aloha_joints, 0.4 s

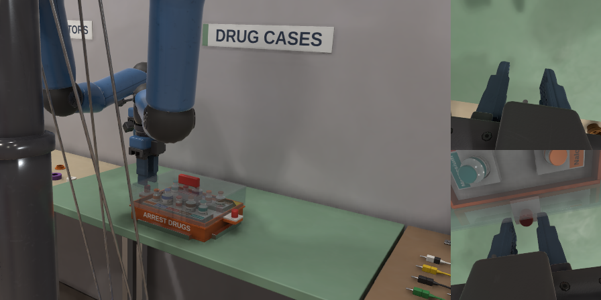R joints -54 5 92 0 -96 139, 309 99 81, 0 0 -100, -100 -9 0, 27. L joints 8 3 101 0 -104 -93, 453 269 123, 1 0 -100, -100 -9 -1, 38. Torso joints 798. Base. Camera -490 -747 449, 78 58 -23, 60 -80 5
[0.141, 0.059, 1.766, -0.003, -1.817, -1.626, 0.40, -0.942, 0.088, 1.599, 0.000, -1.683, 2.418, 0.29, 0.798, 0.000, 0.000, 0.000]

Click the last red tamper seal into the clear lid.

[0.140, 0.059, 1.766, -0.003, -1.817, -1.625, 0.40, -0.941, 0.089, 1.614, 0.000, -1.701, 2.418, 0.00, 0.798, 0.000, 0.000, 0.000]
